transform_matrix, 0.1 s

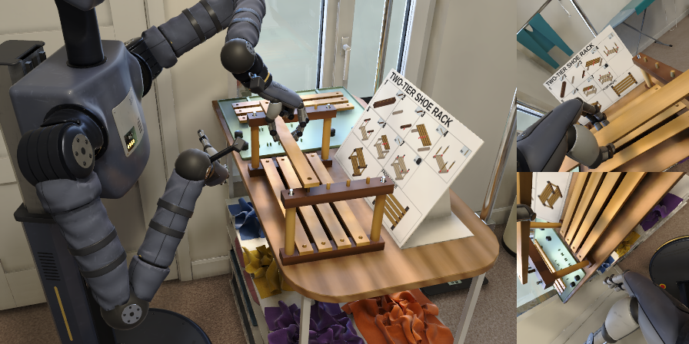R 275 114 146, -30 95 0, 40 13 -91, 96, tips 15 -12 123, 21 106 124, 4 106 125, -13 107 122, -28 104 102. L 457 91 218, 1 -1 -100, -94 -34 0, 28, tips 16 -24 124, 24 -67 126, 6 -68 125, -10 -43 56, -22 -41 51. Base. Camera 524 -968 806, -10 83 -55, 99 12 -1
right matrix: 0.866 0.399 -0.300 0.275 0.271 0.128 0.954 0.114 0.419 -0.908 0.002 0.146; gripper: 0.096; thumb: 0.015 -0.012 0.123; index: 0.021 0.106 0.124; middle: 0.004 0.106 0.125; ring: -0.013 0.107 0.122; little: -0.028 0.104 0.102
left matrix: 0.339 -0.941 0.008 0.457 -0.941 -0.339 -0.011 0.091 0.013 -0.004 -1.000 0.218; gripper: 0.028; thumb: 0.016 -0.024 0.124; index: 0.024 -0.067 0.126; middle: 0.006 -0.068 0.125; ring: -0.010 -0.043 0.056; little: -0.022 -0.041 0.051
base: 0.000 0.000 0.000

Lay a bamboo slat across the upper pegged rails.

left matrix: 0.345 -0.939 0.008 0.457 -0.939 -0.345 -0.010 0.091 0.012 -0.004 -1.000 0.215; gripper: 0.013; thumb: 0.017 -0.033 0.122; index: 0.023 -0.062 0.124; middle: 0.006 -0.064 0.123; ring: -0.010 -0.044 0.055; little: -0.021 -0.041 0.051
